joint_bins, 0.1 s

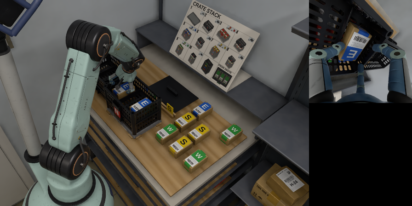R joints -28 24 110 38 36 -93, 407 326 178, -1 45 -90, -1 90 45, 74, tips 0 -51 147, 35 21 146, -36 22 146. Torso joints 312. Base. Camera -100 -584 1091, 43 55 -71, 79 -61 0

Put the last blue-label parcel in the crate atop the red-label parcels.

128 122 125 122 135 136 132 128 128 128 128 128 128 128 128 128 128 128 128 128
